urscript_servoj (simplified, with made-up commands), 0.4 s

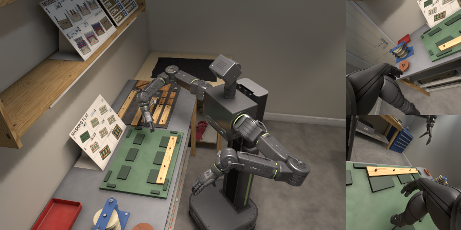R joints 98 84 -107 110 122 -62 -67, 406 -312 110, 1 1 -100, 15 99 1, 54, tips 13 6 105, 20 72 106, 5 72 105, -8 34 56, -18 33 50. L joints 136 93 -120 129 84 -69 23, 421 331 225, 0 0 -100, -96 26 0, 81, tips 13 10 103, 18 -89 104, 3 -90 105, -11 -90 102, -24 -88 86. Torso joints 721. Base. Camera 896 991 1243, -36 -72 -60, -88 47 -3
right: servoj([1.7091, 1.4664, -1.8650, 1.9223, 2.1322, -1.0843, -1.1679])
right: rq_move(85)
right: set_thumb([0.013, 0.006, 0.105])
right: set_index([0.020, 0.072, 0.106])
right: set_middle([0.005, 0.072, 0.105])
right: set_ring([-0.008, 0.034, 0.056])
right: set_little([-0.018, 0.033, 0.050])
left: servoj([2.3772, 1.6171, -2.0989, 2.2469, 1.4724, -1.2090, 0.4078])
left: rq_move(0)
left: set_thumb([0.013, 0.010, 0.103])
left: set_index([0.018, -0.089, 0.104])
left: set_middle([0.003, -0.090, 0.105])
left: set_ring([-0.011, -0.090, 0.102])
left: set_little([-0.024, -0.088, 0.086])
set_torso([0.721])
set_base([0.000, 0.000, 0.0000])

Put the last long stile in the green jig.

right: servoj([1.6827, 1.6907, -1.8102, 1.8054, 2.0362, -1.0074, -0.9435])
right: set_thumb([0.013, 0.005, 0.105])
right: set_index([0.020, 0.073, 0.106])
right: set_middle([0.005, 0.073, 0.105])
right: set_ring([-0.008, 0.034, 0.055])
left: servoj([2.3766, 1.6153, -2.0995, 2.2462, 1.4714, -1.2086, 0.4086])
